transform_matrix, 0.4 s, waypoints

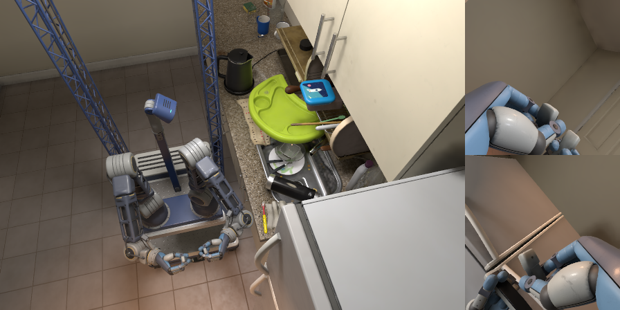R 588 33 1066, -5 99 12, 99 3 15, 0, tips 22 33 103, 13 48 105, 8 28 79, -8 26 84. L 585 88 1091, 4 -98 19, -99 -7 -14, 0, tips 22 -34 102, 15 -43 101, 6 -28 71, -9 -27 77. Camera 938 139 2238, -53 11 -84, 22 98 -1
right matrix: -0.144 0.988 -0.050 0.588 -0.130 0.031 0.991 0.033 0.981 0.149 0.124 1.066; gripper: 0.000; thumb: 0.022 0.033 0.103; index: 0.013 0.048 0.105; middle: 0.008 0.028 0.079; ring: -0.008 0.026 0.084
left matrix: -0.149 -0.988 0.040 0.585 0.187 -0.068 -0.980 0.088 0.971 -0.139 0.195 1.091; gripper: 0.000; thumb: 0.022 -0.034 0.102; index: 0.015 -0.043 0.101; middle: 0.006 -0.028 0.071; ring: -0.009 -0.027 0.077

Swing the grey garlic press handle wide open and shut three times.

right matrix: -0.143 0.989 -0.045 0.586 -0.003 0.045 0.999 0.072 0.990 0.143 -0.004 1.069; thumb: 0.021 0.068 0.078; index: 0.020 0.015 0.083; middle: 0.004 0.038 0.091; ring: -0.009 0.038 0.095
left matrix: -0.145 -0.989 0.037 0.583 0.054 -0.045 -0.998 0.059 0.988 -0.142 0.060 1.084; thumb: 0.018 -0.064 0.082; index: 0.021 -0.015 0.080; middle: 0.004 -0.035 0.082; ring: -0.009 -0.038 0.088
